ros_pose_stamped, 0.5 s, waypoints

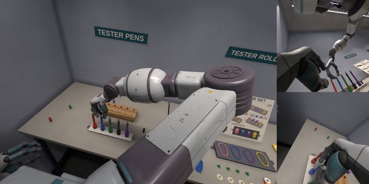R 573 -13 994, -3 -10 -99, 31 95 -11, 21, tips 21 37 153, 34 79 154, 9 79 154. L 292 177 966, 78 -57 -26, -21 15 -97, 30, tips 22 -33 154, 30 -83 155, 6 -84 154. Base. Camera 74 -304 1598, 79 13 -60, 23 -97 8
right_pose: {position: {x: 0.5730, y: -0.0133, z: 0.9940}, orientation: {x: -0.156, y: -0.986, z: 0.054, w: 0.005}}
right_gripper: {position: 0.0215}
right_thumb: {thumb_x: 0.0214, thumb_y: 0.0374, thumb_z: 0.1527}
right_index: {index_x: 0.0341, index_y: 0.0791, index_z: 0.1542}
right_middle: {middle_x: 0.0090, middle_y: 0.0793, middle_z: 0.1543}
left_pose: {position: {x: 0.2924, y: 0.1773, z: 0.9660}, orientation: {x: -0.361, y: 0.708, z: -0.543, w: 0.273}}
left_gripper: {position: 0.0296}
left_thumb: {thumb_x: 0.0216, thumb_y: -0.0332, thumb_z: 0.1537}
left_index: {index_x: 0.0296, index_y: -0.0829, index_z: 0.1545}
left_middle: {middle_x: 0.0060, middle_y: -0.0835, middle_z: 0.1544}
base: {forward: 0.0000, left: 0.0000, turn_left: 0.000}

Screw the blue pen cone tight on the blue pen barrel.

right_pose: {position: {x: 0.5749, y: -0.0134, z: 0.9937}, orientation: {x: 0.165, y: -0.985, z: 0.054, w: -0.008}}
right_gripper: {position: 0.0220}
right_thumb: {thumb_x: 0.0213, thumb_y: 0.0373, thumb_z: 0.1528}
left_pose: {position: {x: 0.2932, y: 0.1768, z: 0.9657}, orientation: {x: -0.360, y: 0.708, z: -0.543, w: 0.273}}
left_gripper: {position: 0.0298}
left_thumb: {thumb_x: 0.0218, thumb_y: -0.0332, thumb_z: 0.1537}
left_index: {index_x: 0.0297, index_y: -0.0834, index_z: 0.1550}
left_middle: {middle_x: 0.0060, middle_y: -0.0837, middle_z: 0.1545}
base: {forward: 0.0001, left: -0.0007, turn_left: 0.001}
